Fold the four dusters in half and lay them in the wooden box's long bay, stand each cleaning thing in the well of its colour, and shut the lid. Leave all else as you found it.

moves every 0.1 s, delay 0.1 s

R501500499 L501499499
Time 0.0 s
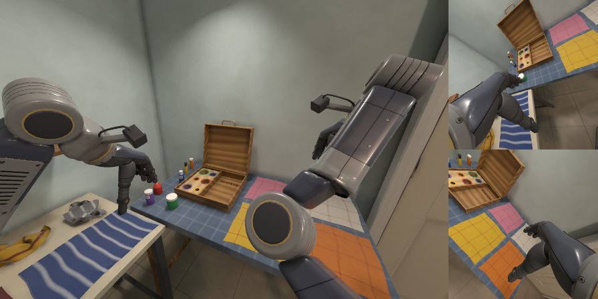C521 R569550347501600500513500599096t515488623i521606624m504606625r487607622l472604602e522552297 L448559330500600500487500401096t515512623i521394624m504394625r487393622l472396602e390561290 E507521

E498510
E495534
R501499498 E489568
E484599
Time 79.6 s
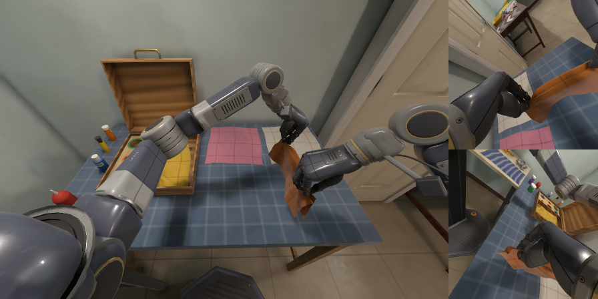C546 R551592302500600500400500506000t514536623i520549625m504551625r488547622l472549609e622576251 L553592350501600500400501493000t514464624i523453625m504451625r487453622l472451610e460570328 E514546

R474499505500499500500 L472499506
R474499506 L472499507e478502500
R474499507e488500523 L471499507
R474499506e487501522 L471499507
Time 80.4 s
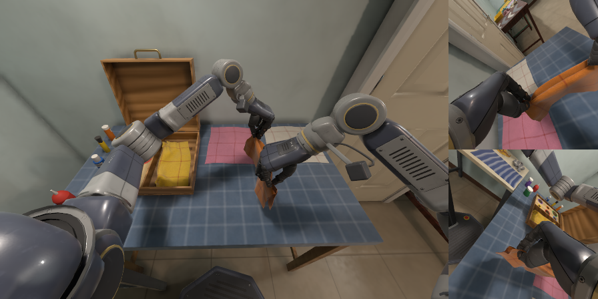C546 R529591308500600500400500504000t513536623i520549625m504551625r488547622l472549609e613572270 L528592357500600500400500492000t514464624i523452625m504451625r487453622l472451610e441573327 E514546

R473500507 L471499507
R473500507e485493518 L472499508
R473499507 L471499508500499500500
R473499507500499500500 L471499508e483501495
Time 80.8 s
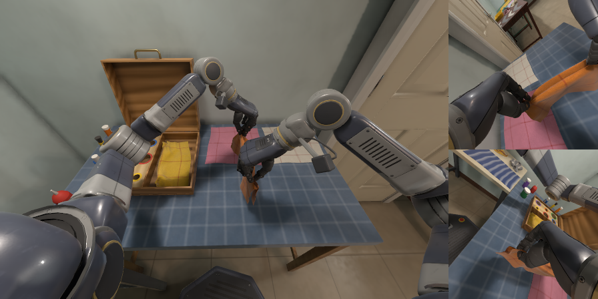C546 R515592312501600500400501504000t513536623i520549625m504551625r488547622l472549609e604569281 L514592361500600500400500491000t514464624i523452625m504451625r487453622l472451610e431576324 E514546

R472499508 L471499508e483499495
R472499508 L471499508
R474499508 L472499508
R477500507 L475500506
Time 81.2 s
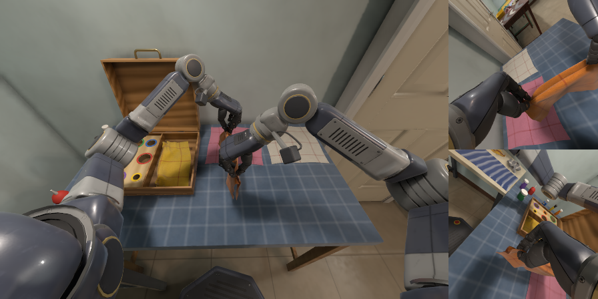C546 R505591316501600500400501503000t513536623i520549625m504551625r488547622l472549609e597567287 L503591364500600500400500491000t514464624i523452625m504451625r487453622l472451610e425576322 E514546

R482500505 L480500505
R487499503e491496506 L486499504
R493499501 L493499501
hold
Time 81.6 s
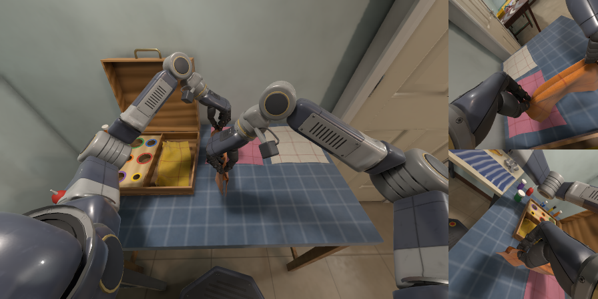C546 R497591319501600500400501503000t513536623i520549625m504551625r488547622l472549609e590565292 L495591367500600500400500491000t514464624i523452625m504451625r487453622l472451610e421577320 E514546

hold
hold
hold
hold
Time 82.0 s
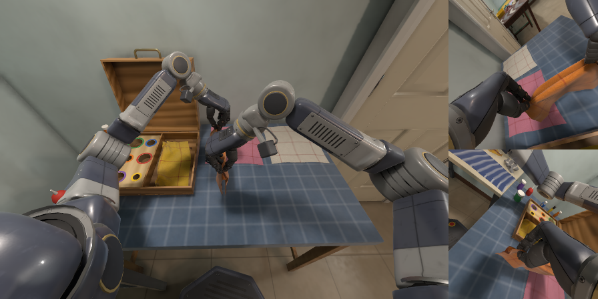C546 R497591319501600500400501503000t513536623i520549625m504551625r488547622l472549609e590565292 L495591367500600500400500491000t514464624i523453625m504451625r487453622l472451610e421577320 E514546

R502500498 L502500499
hold
hold
R500499499500499500500 L501499499
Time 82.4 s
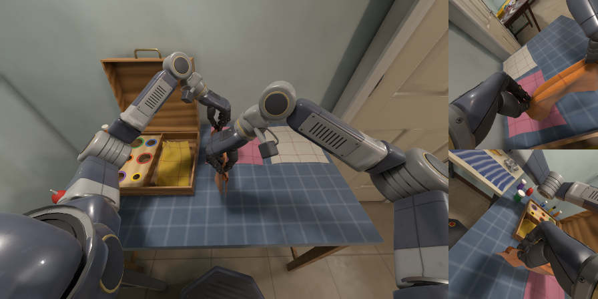C546 R498591318501600500400501503000t513536623i520549625m504551625r488547622l472549609e590565292 L495591367500600500400500491000t514464624i523452625m504451625r487453622l472451610e421577321 E514546

hold
hold
hold
hold
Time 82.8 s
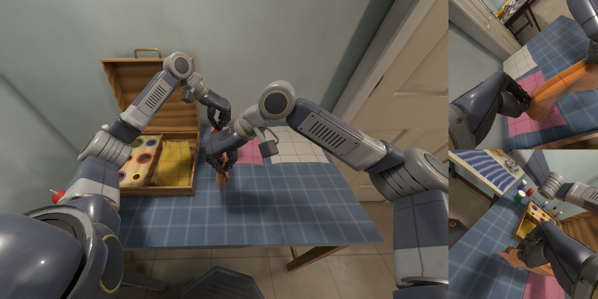C546 R497591319501600500400501502000t513536623i520549625m504551625r488547622l472549609e590565292 L495591367500600500400500491000t514464624i523452625m504451625r487453622l472451610e421577321 E514546

R501500498
hold
hold
hold
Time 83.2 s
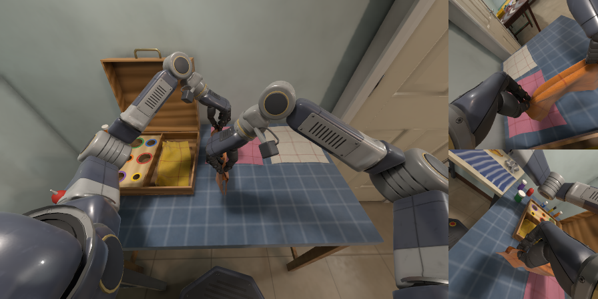C546 R498591318501600500400501502000t513536623i520549625m504551625r488547622l472549609e590565292 L495591367500600500400500491000t514464624i523452625m504451625r487453622l472451610e421577321 E514546

hold
hold
hold
hold
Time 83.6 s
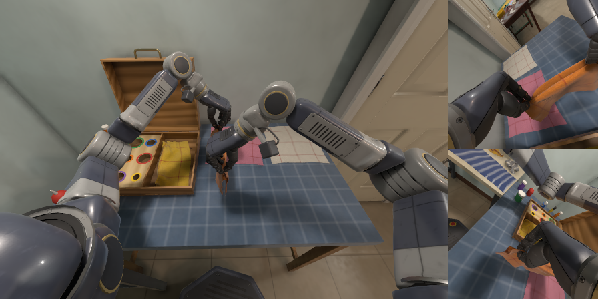C546 R498591318501600500400501502000t513536623i520549625m504551625r488547622l472549609e590565292 L495591367500600500400500491000t514464624i523452625m504451625r487453622l472451610e421577321 E514546

hold
R498499501 L499500501
R495500503 L497500504
R492501506 L495500506
R490501507 L493501507
R489501508 L492502508
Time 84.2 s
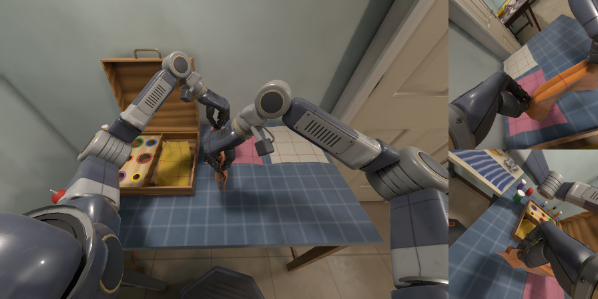C546 R495592321501600500400501502000t513536623i520549625m504551625r488547622l472549609e586565294 L494592369500600500400500491000t514464624i523453625m504451625r487453622l472451610e421576321 E514546

R488502508 L491502509
R488503508 L491502508
R488503508 L490502507e498496500
R488503507 L490503507
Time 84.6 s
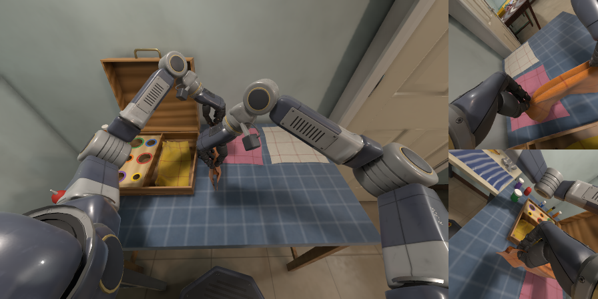C546 R490593325501600500400501502000t513536623i520549625m504551625r488547622l472549609e581565296 L490593373500600500400500491000t514464624i523453625m504451625r487453622l472451610e421576320 E514546

R487503507e489498504 L490503507
R487503506 L490503506
R487503505 L490503506
R488504505 L489504505
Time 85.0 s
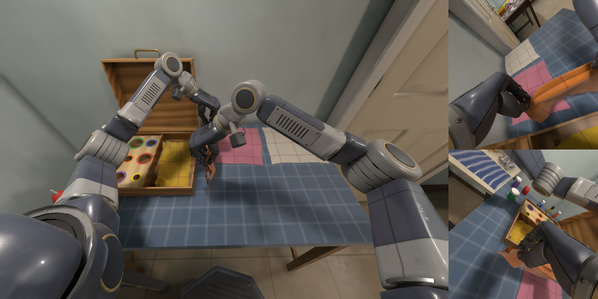C546 R484595328501600500400501502000t513536623i520549625m504551625r488547622l472549609e575565299 L485595377500600500400500491000t514464624i523453625m504451625r487453622l472451610e420576320 E514546

R488504505 L489504505
R487504504 L488505505
R486505504 L486505504
R486506504 L485505504
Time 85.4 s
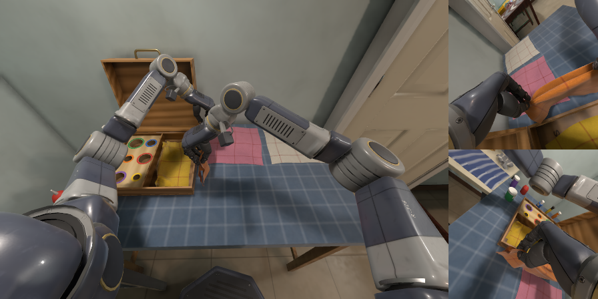C546 R478597331501600500400501502000t513536623i520549625m504551625r488547622l472549609e569565300 L480597380500600500400500491000t514464624i523453625m504451625r487453622l472451610e419577319 E514546

R486506503 L486506503
R487506502e488500502 L487506502
R487506501e490500501 L486506501
R487506500e489502501 L487507500
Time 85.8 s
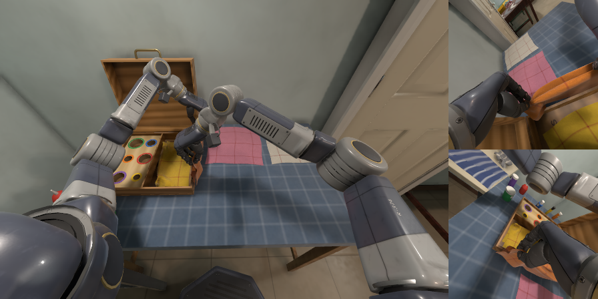C546 R472600333501600500400501502000t513536623i520549625m504551625r488547622l472549609e565566301 L474600381500600500400500491000t514464624i523453625m504451625r487453622l472451610e417577318 E514546

R488507499e489502501 L487507500
R488508499 L488508499
R488509499 L488508499
R488509498 L488509498
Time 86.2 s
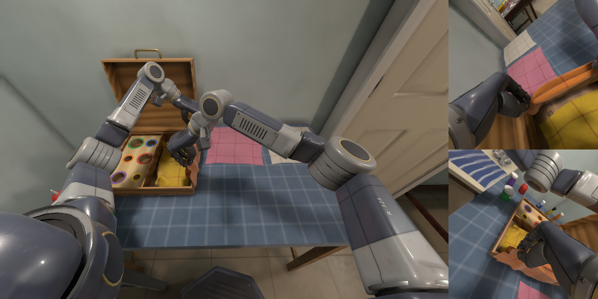C546 R467603333501600500400501502000t513536623i520549625m504551625r488547622l472549609e560566302 L468604382500600500400500491000t514464624i523453625m504451625r487453622l472451610e415579317 E514546

R489509498 L488509498
R488509498 L489509498
R488510497 L488509497e494503495
R488510497 L488509497e494502495
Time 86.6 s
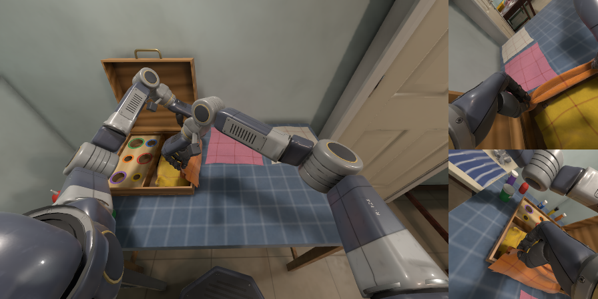C546 R460608333501600500400501502000t513536623i520549625m504551625r488547622l472549609e554569302 L462609382500600500400500491000t514464624i523453625m504451625r487453622l472451610e412582314 E514546

R488509498 L488509498
R488508498 L488508498
R488508498 L487508498
R487507498 L487507498
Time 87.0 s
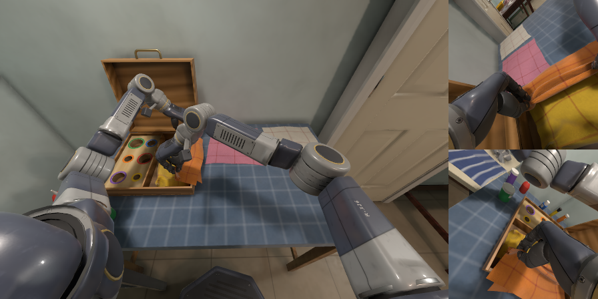C546 R455613333501600500400501502000t513536623i520549625m504551625r488547622l472549609e549571301 L456613381500600500400500491000t514464624i523453625m504451625r487453622l472451610e410584312 E514546

R487507497 L487507498
R487507498 L487507498
R487507498 L487507498
R487507498 L487506498
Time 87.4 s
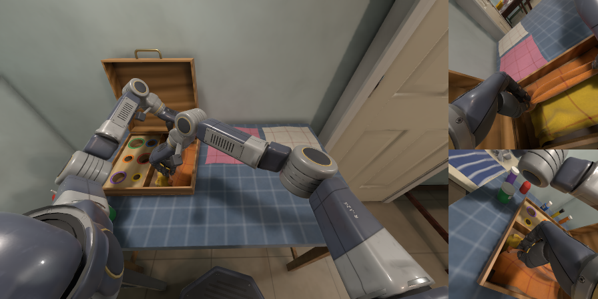C546 R449616333501600500400501502000t513536623i520549625m504551625r488547622l472549609e542572300 L450617381500600500400500491000t514464624i523453625m504451625r487453622l472451610e408585310 E514546

R487506498 L487505498
R487505498 L487505498
R488505497 L488505498
R491504498e489497498 L491504498
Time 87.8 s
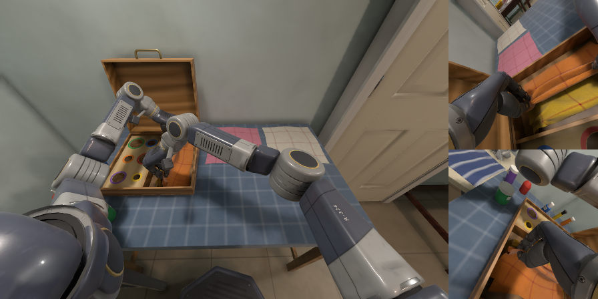C546 R443619332501600500400501502000t513536623i520549625m504551625r488547622l472549609e536573299 L444619381500600500400500491000t514464624i523453625m504451625r487453622l472451610e407586308 E514546

R494502498e493498498 L494502499
R497500499e496501498 L497501499
Re497501499
hold
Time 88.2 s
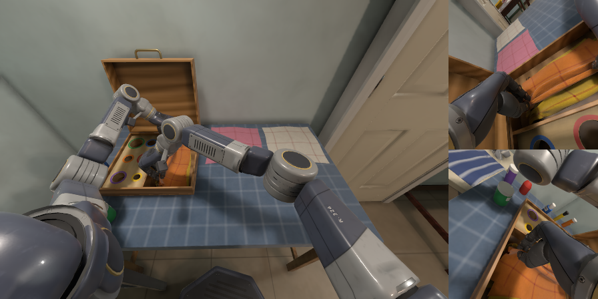C546 R440620332501600500400501502000t513536623i520549625m504551625r488547622l472549609e535572299 L441621381500600500400500491000t514464624i523453625m504451625r487453622l472451610e407586308 E514546

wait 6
Rt503510497i500492497m500499499r499502500l500501500 Lt502488496i497506498m500502499r500499500l500499500
Rt502503499i501501500m500505500r499508500l498506501 Lt502495498i499497500m500495500r500492501l499495500
Rt502496501i500513502m500511501r500514500l500513501 Lt502504500i499487501m500488500r500487501l500486500
Rt501493501i499511500m500512501r500515500l500514500 Lt502507501i500484501m501488500r500485500
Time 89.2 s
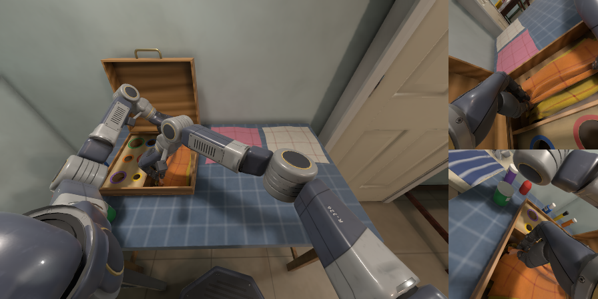C546 R440620332501600500400501502000t514536623i521549625m504553624r487549622l472551609e534572299 L441620380500600500400500491000t513464624i521452625m504449625r487451622l472449610e407586308 E514546

Rt501492502i499514500 Lt501508501i499484499m500489500l500490500
Rt500495500i500508499r500506500l501507499 Lt500505500i499492499r500494499l501493500
Rt500498500i501505500l501504500 Lt500501500
hold
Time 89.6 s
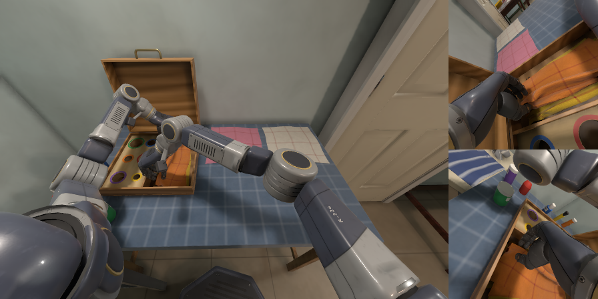C546 R440620332501600500400501502020t515529625i521564625m504564625r487564622l472565609e534572299 L441620381500600500400500491021t515471624i521435625m504436625r487436622l472435610e407586308 E514546

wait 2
Ri500499500
hold
R500498498t500499500i500501500m500501500r500501500l500501500 L499497498t500501500r500499500l500499500
R499495498 L496495498
R497492498t500498500i500503500m500503500r500502500l500502500 L493492499t500503500i501498501m500498501r500497500l500498500
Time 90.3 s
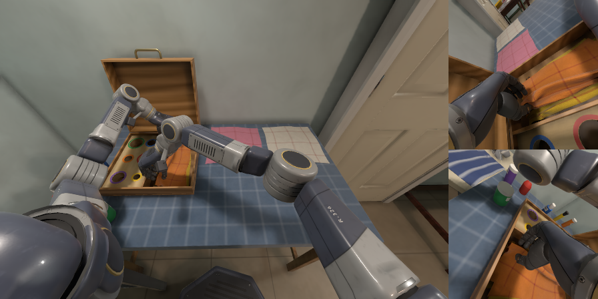C546 R440620332501600500400501502022t515528624i521565626m504565625r487566622l473568609e534571299 L441620380500600500400500491021t515471625i520435625m504435625r487435621l473432610e406586308 E514546

R497490499 L492490499m500498500e497491501
R498486499t500496500i500504500m500504500r500504500l500504500 L494486498t500504500i500496500m500496500r500496500l500496500e496489501
R500482498 L498481498
R501478497t500495500i500504500m500505500r500505500l500505500 L501477497t500505500i500495500m500495500r500495500l500495500
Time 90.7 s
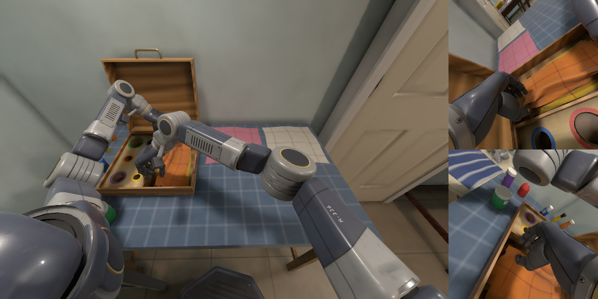C546 R439616332501600500400501502027t515526624i521568626m504568625r487568622l473570609e533570299 L438616380500600500400500491027t515474625i521433626m504433625r487432621l473430610e405583308 E514546

R502475496 L502474496
R502474494t500495500i500505500m500505500r500505500l500505500 L502474494t500505500i500495500m500495500r500495500l500495500
R504475493 L503475493
R504481494e505488501 L504481494
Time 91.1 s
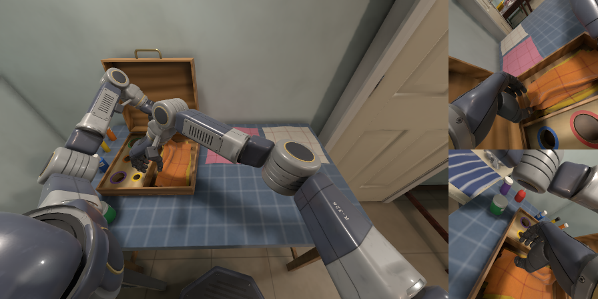C546 R439604330501600500400501502039t515520624i522574626m504574625r487574622l473576609e534564300 L438605379500600500400500491038t515480625i521426626m504426625r487426621l473424610e404578309 E514546

R503491497e503494500 L503491496
Re499498500 L501498498
Le500498501
hold
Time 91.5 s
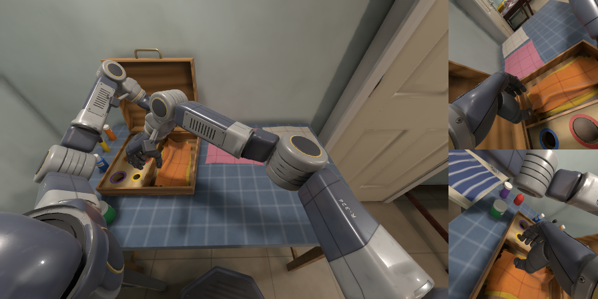C546 R440600330501600500400501502041t515519624i522575626m504575625r487576622l472578609e535560300 L439600378500600500400500491041t515481625i521425625m504425625r487424621l473423610e403576309 E514546

hold
hold
hold
R510499500t500499500m500501500l500501500
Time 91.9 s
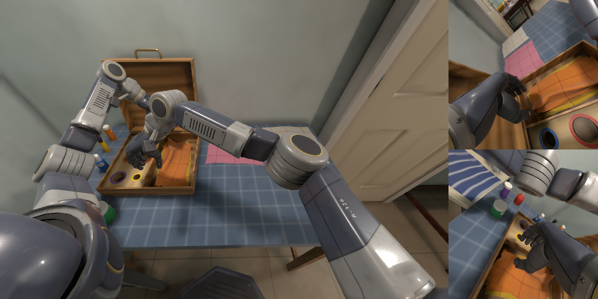C546 R440601330501600500400501502041t515519624i522575626m504575625r487576622l472578609e535561300 L439601378500600500400500491041t515481625i521425625m504425625r487424621l473423610e403577309 E514546

R520499503t500498500i499502500m500502500r500502500l500502500
R531499507500501501500
R537500509t500497500i500503500m500503500r500503500l500503500
R542500511500501500500
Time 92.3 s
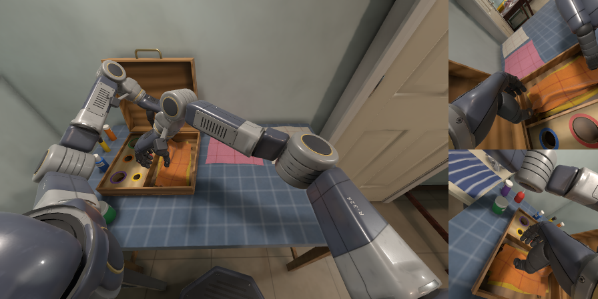C546 R447601331500600500400500503044t515517624i521577626m504577625r487577622l472579609e543562301 L439601378500600500400500491041t515481625i521425625m504425625r487424621l473423610e403577309 E514546

R544500512t500497500i500503500m500503500r500503500l500503500
R544500513500501500500
R544501513
R543502515e529504496
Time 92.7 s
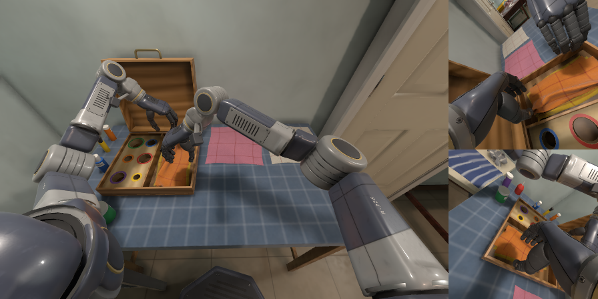C546 R468601338500600500400500505051t514514624i521580626m504580625r487580622l472582609e561567301 L439601378500600500400500491041t515481625i521425625m504425625r487424621l473423610e403577309 E514546

R543504518500500501500e526503496
R543506522
R543510525500501500500
R541514526500501500500
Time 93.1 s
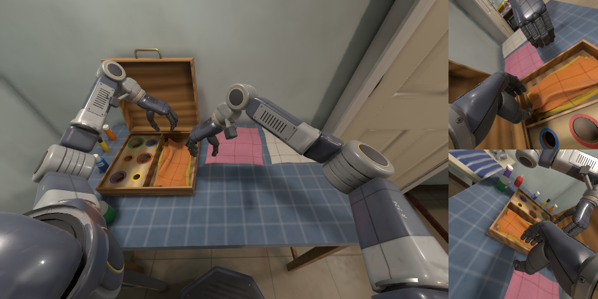C546 R485603345499600500400499505051t514514624i521580626m504580625r487581622l472583609e570568300 L439601378500600500400500491041t515481625i521425625m504425625r487424621l473423610e403577309 E514546

R538516525
R534518522
R530521520500501501500e503506498
R525525515
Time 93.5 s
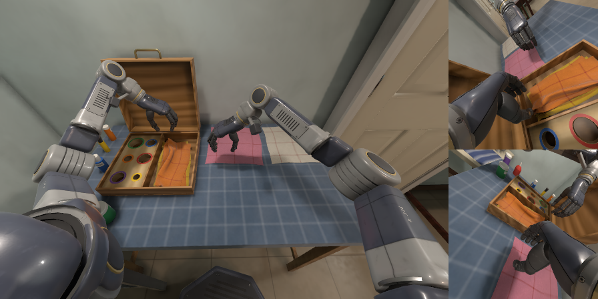C546 R501610357498600500400498506051t514514624i521580626m504580625r487581622l472583609e574572298 L439601378500600500400500491041t515481625i521425625m504425625r487424621l473423610e403577309 E514546

R520527510
R513526506
R508521503
R504512500
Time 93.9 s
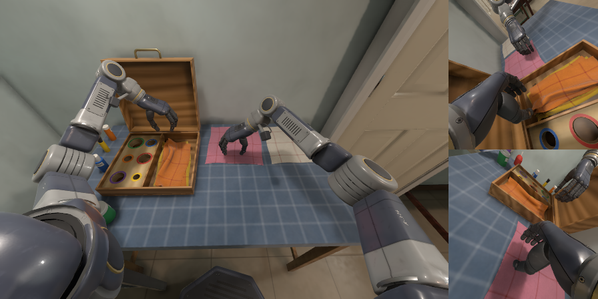C546 R510622362497600500400497506051t514514624i521580626m504580625r487581622l472583609e575577297 L439601378500600500400500491041t515481625i521425625m504425625r487424621l473423610e403577309 E514546

hold
hold
hold
hold
R500502499
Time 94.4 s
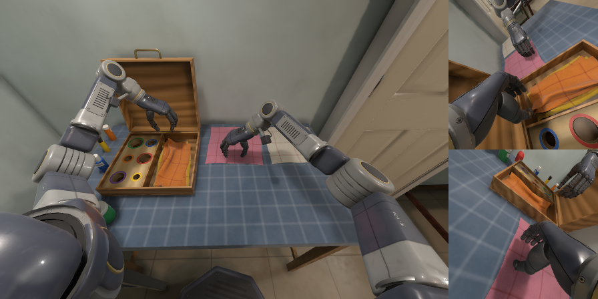C546 R511625362497600500400497506051t514514624i521580626m504580625r487581622l472583609e575578297 L439601378500600500400500491041t515481625i521425625m504425625r487424621l473423610e403577309 E514546

R500504499
R500505499
R500505498
R500505498
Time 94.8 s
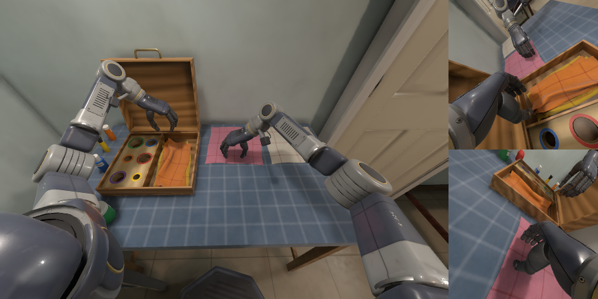C546 R511627363497600500400497506051t514514624i521580626m504580625r487581622l472583609e574579296 L439601378500600500400500491041t515481625i521425625m504425625r487424621l473423610e403577309 E514546

R501504499
R501502499
hold
hold
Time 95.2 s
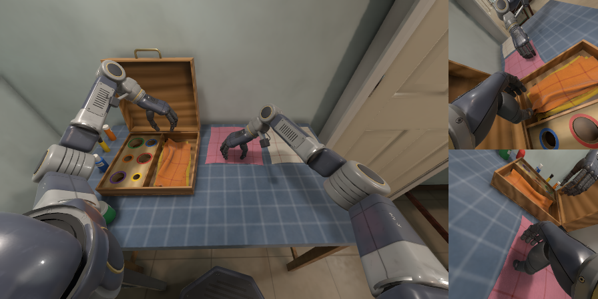C546 R511629362497600500400497506051t514514624i521580626m504580625r487581622l472583609e574580296 L439601378500600500400500491041t515481625i521425625m504425625r487424621l473423610e403577309 E514546

hold
R500502499
R500504499
R501504498
R501505498
R501506498500500501500
